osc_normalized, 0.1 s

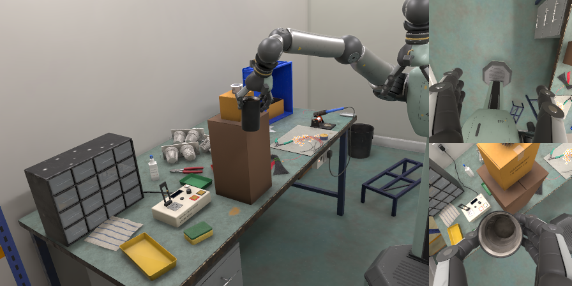R 653 -499 463, -12 -49 -86, -89 44 -12, 60, tips 0 -38 145, 23 32 146, 0 39 147, -23 35 147. L 485 -30 516, 0 0 -100, 0 -100 0, 126, tips 0 76 145, 23 -74 147, 0 -74 147, -23 -74 147. Camera 1613 308 870, -63 -67 -40, -69 71 -10

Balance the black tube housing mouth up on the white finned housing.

[-0.067, -0.028, 0.126, 0.000, 0.000, 0.000, 0.29, 0.000, 0.000, 0.000, 0.000, 0.000, 0.000, 0.000, 0.000, 0.000, 0.000, 0.000, 0.000, 0.000, 0.000, 0.000, 0.000, 0.000, 0.000, -1.00, 0.000, 0.000, 0.000, 0.000, 0.000, 0.000, 0.000, 0.000, 0.000, 0.000, 0.000, 0.000]
